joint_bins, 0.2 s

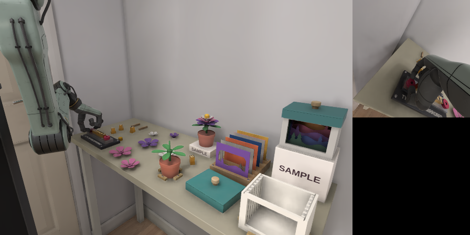R joints -101 5 106 -34 -94 60, 90 485 31, -1 1 -100, 83 56 0, 8, tips 18 36 128, 27 75 130, 8 52 79, -13 49 70. Torso joints 658. Base. Camera 347 -583 419, 16 94 -30, 98 -17 -1

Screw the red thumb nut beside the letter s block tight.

123 138 115 117 106 164 0 128 128 128 128 128 128 128 129 127 128 128 127 128 128 128 128
